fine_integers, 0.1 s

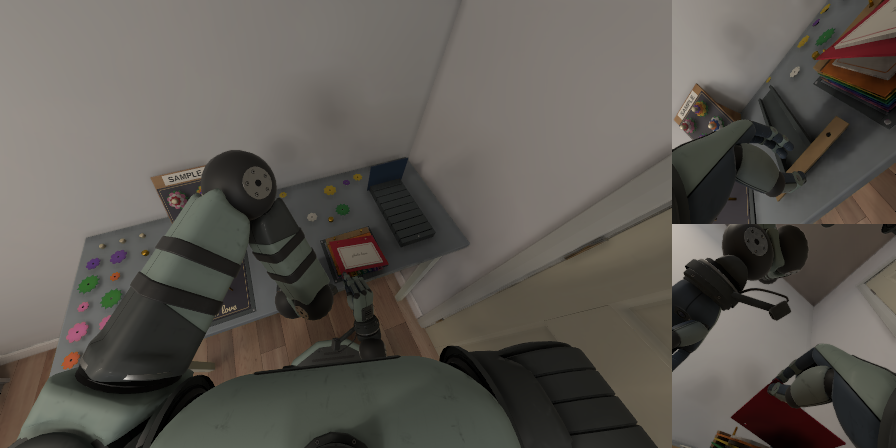R 331 -54 93, 94 35 -4, 12 -21 97, 0, tips 14 34 104, 14 44 105, 6 38 53, -8 36 47. L 347 81 42, 0 0 -100, -95 -31 0, 29, tips 12 -19 105, 20 -60 106, 5 -60 106, -9 -34 55. Base. Head -6 57. Camera 122 -8 684, 53 -5 -84, -10 -99 0
33051,-5432,9312,12551,14093,16107,0,1354,3433,10434,1442,4389,10528,573,3767,5311,-816,3639,4720,34717,8127,4204,-25393,18490,-70,2873,1232,-1879,10464,2017,-6006,10593,503,-6017,10581,-872,-3394,5492,0,0,0,-1006,10016

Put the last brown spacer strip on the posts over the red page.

33502,-5382,9118,11838,14431,15914,0,1426,4424,10092,1612,3277,10048,573,3723,5338,-815,3598,4719,34591,8211,3371,-25392,18490,-76,2873,1237,-1890,10464,2015,-6013,10591,500,-6024,10578,-872,-3397,5489,1,-2,0,-1009,10014
